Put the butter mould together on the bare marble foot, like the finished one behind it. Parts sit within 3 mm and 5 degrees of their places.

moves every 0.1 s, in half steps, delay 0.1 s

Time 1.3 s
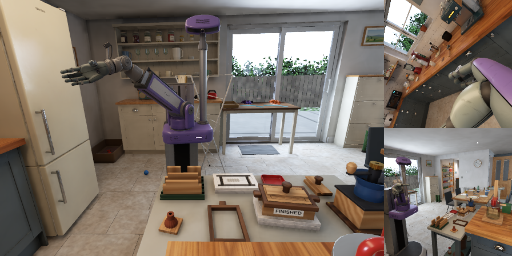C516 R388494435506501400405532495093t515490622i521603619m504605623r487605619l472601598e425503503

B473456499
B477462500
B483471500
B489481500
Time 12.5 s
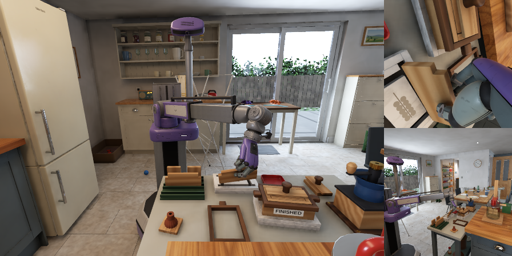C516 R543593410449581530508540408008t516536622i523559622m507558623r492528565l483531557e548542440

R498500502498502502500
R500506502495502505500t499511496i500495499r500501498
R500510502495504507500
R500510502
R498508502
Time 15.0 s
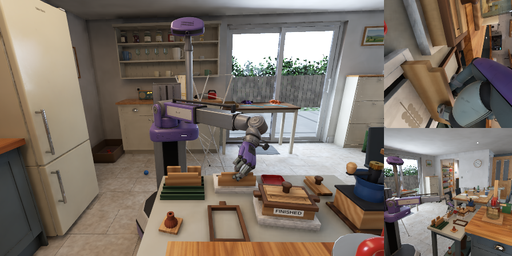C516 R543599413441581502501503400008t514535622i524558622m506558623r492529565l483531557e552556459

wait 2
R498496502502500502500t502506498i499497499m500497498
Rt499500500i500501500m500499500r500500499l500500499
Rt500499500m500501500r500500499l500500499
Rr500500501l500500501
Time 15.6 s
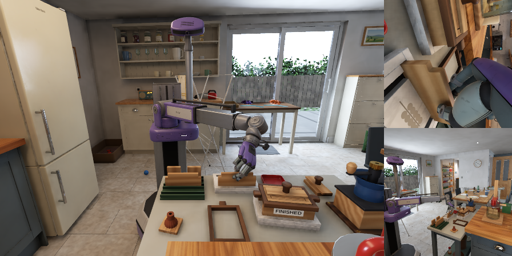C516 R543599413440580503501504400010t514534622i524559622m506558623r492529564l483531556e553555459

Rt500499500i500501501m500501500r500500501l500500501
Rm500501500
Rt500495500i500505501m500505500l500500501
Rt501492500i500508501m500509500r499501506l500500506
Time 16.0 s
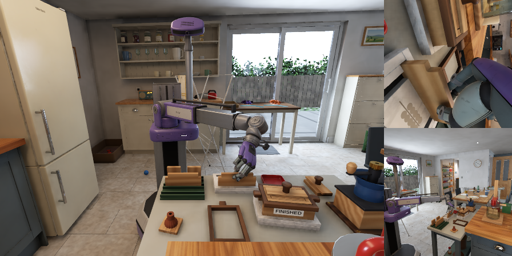C516 R543598413440580503501504400013t514533622i524561623m506560623r493529565l483531557e553555459

Rt501491500i500511501m500510500r499501507l500500505
Rt501495500i500508500r499501504l500501507
Rr500501503l500500503
Ri499500499r500501503l500500506
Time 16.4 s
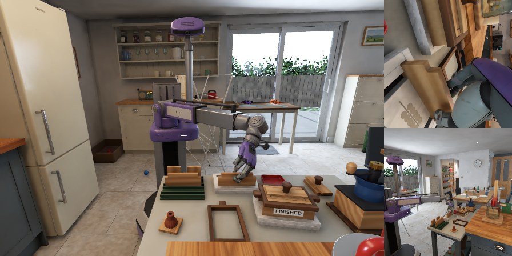C516 R543598413440580503501504400031t515525622i524571624m506570623r492530571l483531562e553555459

Rr500501503l500500505
Rr500501503
Rr500501503
Rl500501502
R500486502l500501502
R500466502l500501502
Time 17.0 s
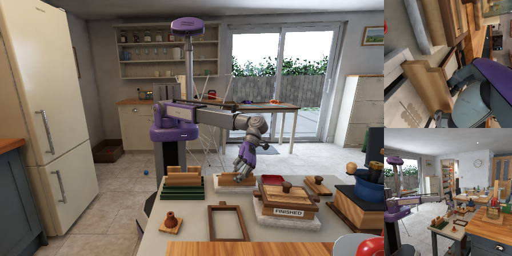C516 R543598413440580503501504400032t515524622i523571623m506571623r492532578l482531569e553555459

R483450503l500501502
R454448506498500500500
R419458508
R396476512498502502500
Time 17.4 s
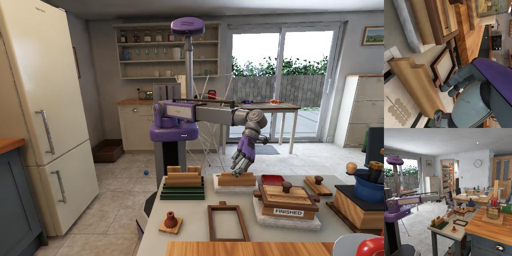C516 R538590414440580502501503400032t515524622i523571623m506571623r492532578l482532570e546548460

R384490514
R382496513498502502500
R380498513
R380498513498502502500
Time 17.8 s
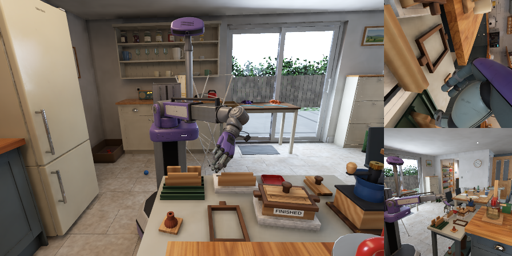C516 R520589416440580502500502400032t515524622i523571623m506571623r492532578l482532570e532547463

R384498514
R386498512498502502500
R408508512
R442522508
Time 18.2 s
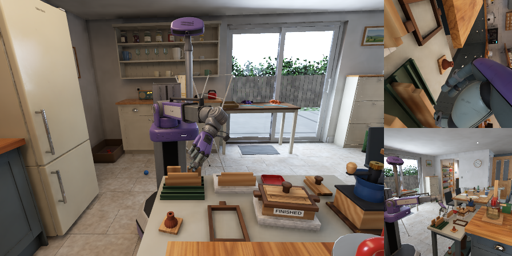C516 R498588418440580502499501400032t515524622i523571623m506571623r492532578l482532570e513548467

R475526504
R492516501
hold
hold
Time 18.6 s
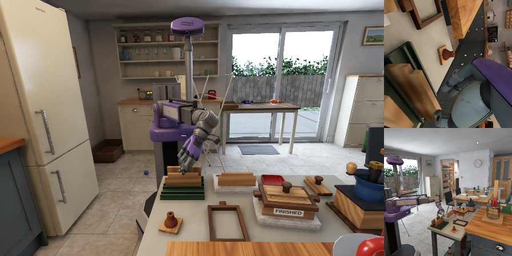C516 R490592419439579502499501400032t515524622i523571623m506571623r492532578l482532570e507552468

hold
R500516502t500504500i500498500m500496500
R499534504498500500500t500505500i500496500m500494500
R499546504t500505500m500494500
R498542502498500498500t500505500i500496500m500494500
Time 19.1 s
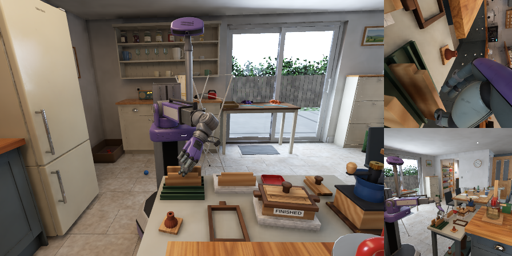C516 R490596419439579502498501400026t515527622i523569623m506567623r492532578l482532570e507554468

R498530502t500504500i500496500m500494500
R498516500t500504500i500496500m500494500
Rt500504500i500496500m500494500
Rt500505500i500496500m500494500
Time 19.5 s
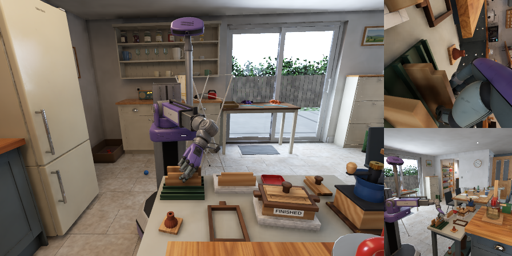C516 R490602419440580501498500400014t515533622i523564623m506559623r492532578l482532570e507560469

Rt500499500i500496500m500499500
Rt500499499i500496499
Ri500496499
hold
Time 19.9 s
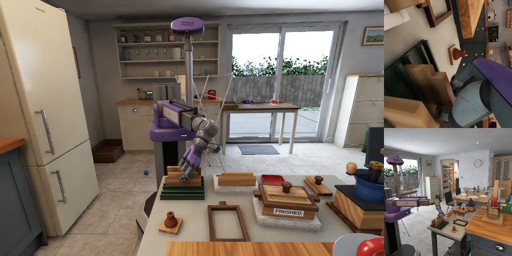C516 R490602419440580501498500400011t515532622i523559622m507558624r492532578l482532570e507560469

Rt500501500i500501500
R498498502t500504499i500504501m500497499
Rt501509498i500502501m499495498r500499497l501500498
Rt501513496i499498500m499493497r500499496l501499496
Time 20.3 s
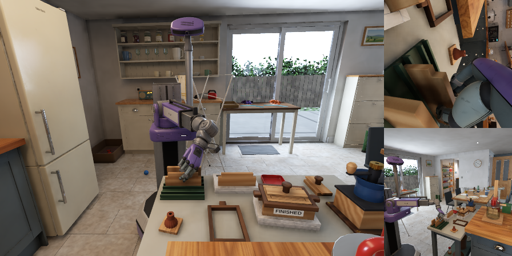C516 R490602419440580501498500400011t515533622i523561623m506557623r492532578l482532570e506560469

Rm499493497r500499496l502499496
Ri499496499m500491496r500499496l502499496
Rt501511496m500490496r500499496l502500496
R498486502i500497499r500499496l501499496
R498466502t501512496r500499496l501499496
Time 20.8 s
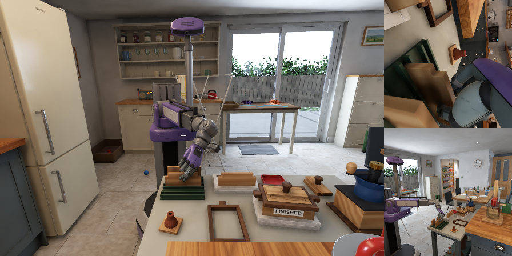C516 R490602419440580501499500400008t515535622i523558622m507557623r492530573l483531564e506560469

R508442503502500500500r500499496l500499496
R528422505506500499500r500499496
R555424510513498496500r500499496l500500498
R585442513518498493500t499511496r500499496l500501498
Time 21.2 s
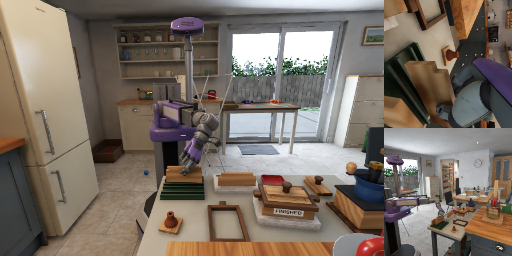C516 R494591420440580503499503400008t516535622i523559622m507556623r492529568l483530559e510548468

R603462516522496490500
R611470518524496490500r500500497
R611474518526496490500
R611474518526496490500
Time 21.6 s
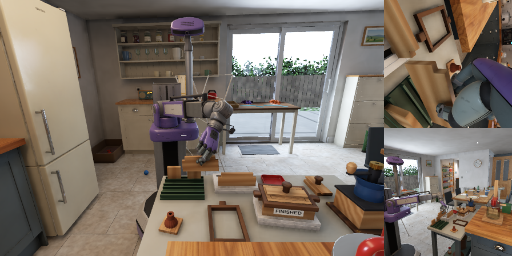C516 R513584423444582513502516401008t516535622i523559622m507556623r492528565l483531557e526539464

R613478518526496490500r500501498
R608484519526496490500
R599508516522498490500
R577540512518498491500
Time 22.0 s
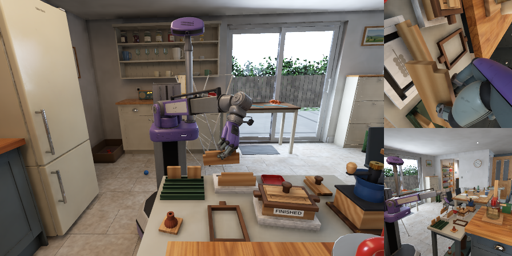C516 R534581427448582525506533406008t516535622i523559622m507556623r492529564l483531557e542533459

R549560509511498494500
R523558506
R508540503502500498500
R498520502
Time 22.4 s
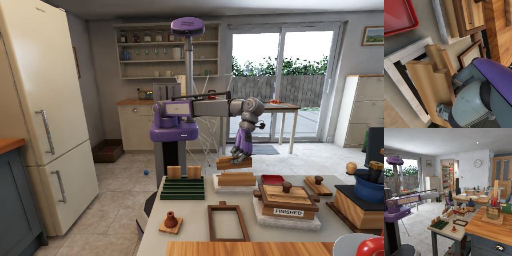C516 R544590428451582530508539408008t516535622i523559622m507556623r493529564l483531557e547540457

hold
hold
Rt498511496
hold
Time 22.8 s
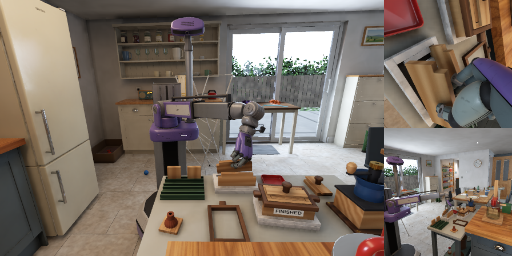C516 R544593428451581531507539408008t516535622i523559622m507556623r493529564l483531557e547542457

R498502500502496500500
R500506500504492503500
R500510500504488503500
R500510502
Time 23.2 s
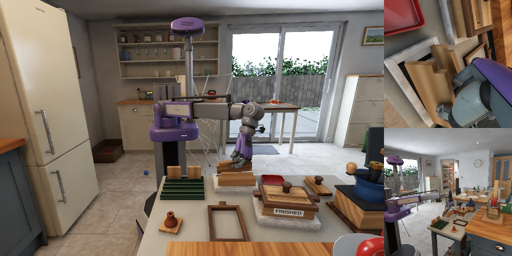C516 R543594428450581531509540409008t516535622i523559622m507556623r493529564l483531557e547543457

R498508502502496500500
R498506502
R498504502
R498502500498500500500
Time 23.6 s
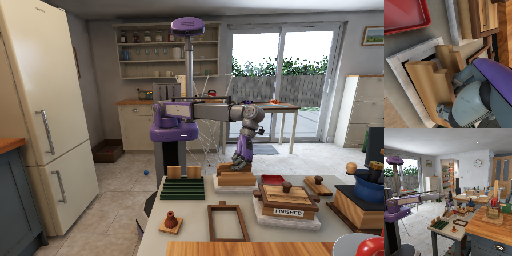C516 R544596428448580530512542410008t516535622i523559622m507556623r493529564l483531557e547545457

R496500499496500499500
R496498501488502500500
R495498505480502500500
R496498511473502501500
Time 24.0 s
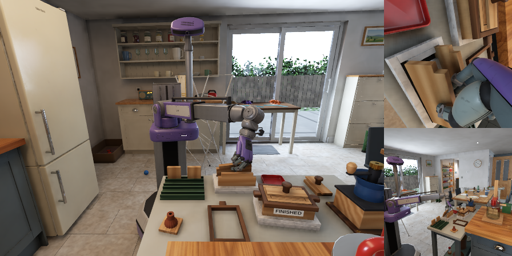C516 R543596428448581526512537408008t516535622i523559622m507556623r493529564l483531557e547546460

R495500515471502501500
R497502518471502501500
R497502516473502501500
R498504514477502504500
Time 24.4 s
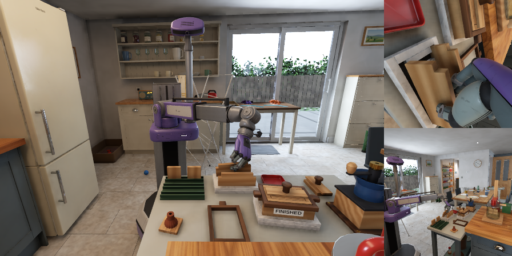C516 R543597430448584512510520403008t516535622i523559622m507556623r493529564l483531557e546549470

R500506512481502507500t497511496i500498500
R502508511486502510500
R503508507492500511500
R504508503498500510500
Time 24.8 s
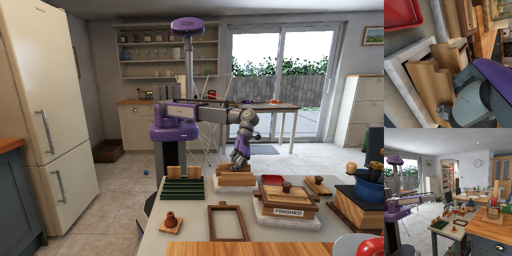C516 R543599431444583503508509401008t515535622i523559622m507557624r493529564l483531557e549554475

R504508503500500510500
R502506502
R500502502499500504500
hold
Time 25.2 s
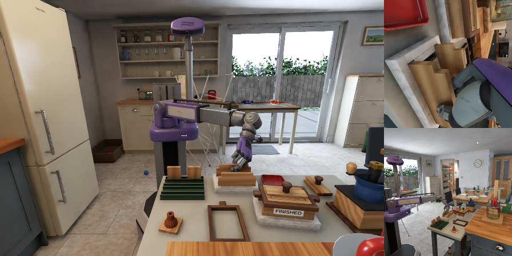C516 R544600431439579503508509401008t515535622i523559622m507556624r493529564l483531557e551556475

hold
R498498502t498508498m499493497
Rt499503499i500499500m500497499
Rt500499500i500501500m500501500r500500499
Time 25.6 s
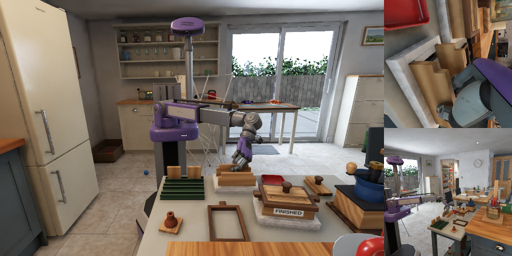C516 R544600431439579502508509401008t515535622i523559622m507557624r493529564l483531557e552556475

Rr500500499
Rm500501500r499500500
Rt500499500i500502501m500501500r499500500
Rt500497500i500503501m500503500r500500499
Rt500493499i500507500m500508499r500500503l500500504
Rt500491500i500511501m500512499l500500505
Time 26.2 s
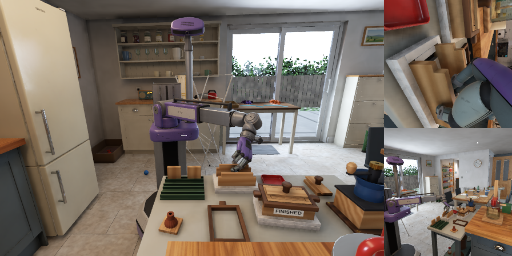C516 R544600431439579502508509401015t515531622i523562623m507560624r492529565l483531557e552556475

Ri500509500m499510499r499501509l500501509
Rt500497501l500500505
Rt500499500i500500499r499501506
Rl500501502
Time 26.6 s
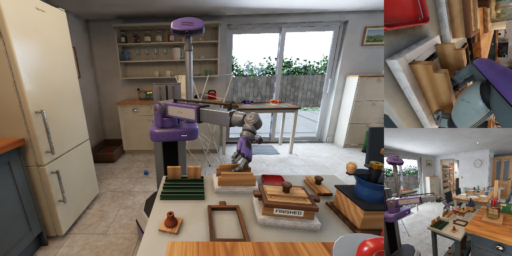C516 R544600431439579502508509401033t515524622i523572623m506571623r492530574l482531565e552556475

Rr500501504l500501506
Rr500501503
hold
R498494500l500501502
R498476500
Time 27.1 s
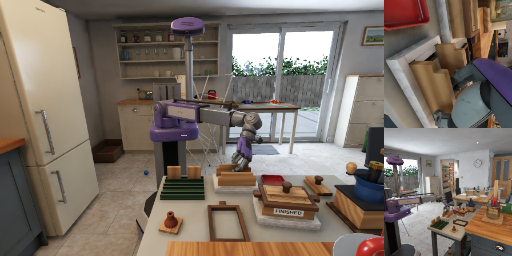C516 R544600431439579502508509401032t515524622i523571623m506571623r491531578l482532570e552556475

R494456501
R465446502498502498500
R430450504497504495500
R398466504495504493500
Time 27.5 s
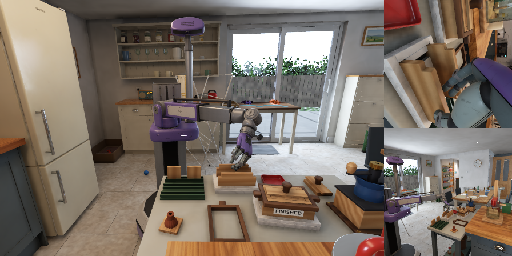C516 R541593431440580502507509401032t515524622i523571623m506571623r491531579l482532570e546549476

R383482505494504491500
R377492504494506491500
R373494504493506493500
R377494504493506493500
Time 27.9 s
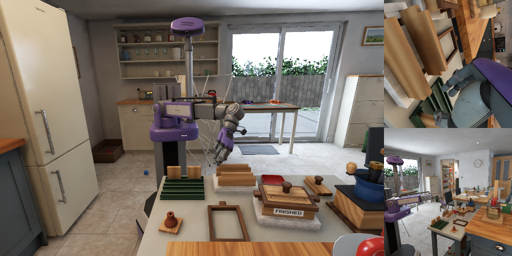C516 R519590432445583501504505400032t515524622i523571623m506571623r491531579l482532570e525547479

R386496504493506493500
R418510504
R455524502496502497500
R484524501
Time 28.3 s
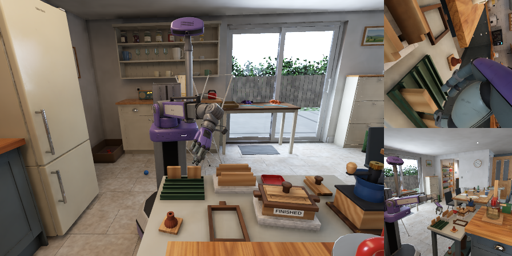C516 R501591432448586500502501400032t515524622i523571623m506571623r491531579l482532570e510549482

hold
hold
hold
R500512502500504500500t500501500m500499500
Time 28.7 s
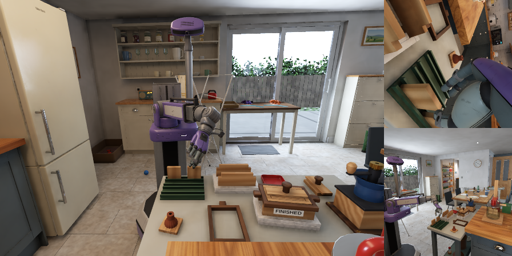C516 R500593432448586499502500400032t515524622i523571623m506571623r491531579l482532570e509550482

R500528502500506500500t500505500i500497500m500496500
R500538500
R500538500500504500500i500496500m500496500
R498528502t500504500i500496500m500496500
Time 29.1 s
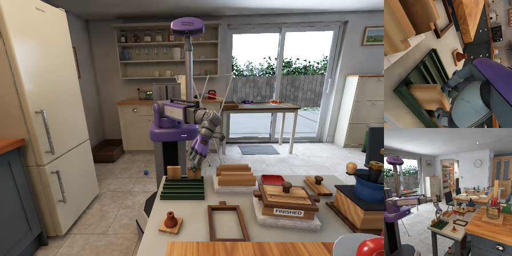C516 R500599432448586501499500400024t515528622i523568623m506567623r491531579l482532570e510555481

R498516502i500496500m500496500
R498506502t499504500i500496500m500496500
Rt499504500i500496500m500495500
Rt500504500i500496499m500496500
